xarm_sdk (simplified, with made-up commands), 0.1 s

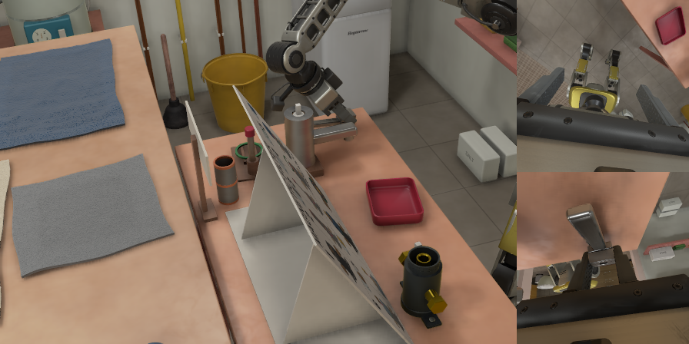R 241 -464 32, -54 29 -79, -47 -88 0, 32. L 278 17 364, 0 0 -100, 0 -100 0, 110. Base. Camera 1273 350 855, -55 -59 -59, -69 72 -8
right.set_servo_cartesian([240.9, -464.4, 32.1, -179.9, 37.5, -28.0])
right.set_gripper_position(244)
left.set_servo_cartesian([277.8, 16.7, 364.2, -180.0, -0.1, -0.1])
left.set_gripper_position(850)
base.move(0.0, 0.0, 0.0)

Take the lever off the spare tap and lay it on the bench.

right.set_servo_cartesian([243.9, -466.2, 37.0, -179.9, 28.9, -27.0])
right.set_gripper_position(165)
left.set_servo_cartesian([278.3, 17.0, 363.9, -180.0, -0.1, -0.1])
base.move(0.1, 0.0, 0.0)
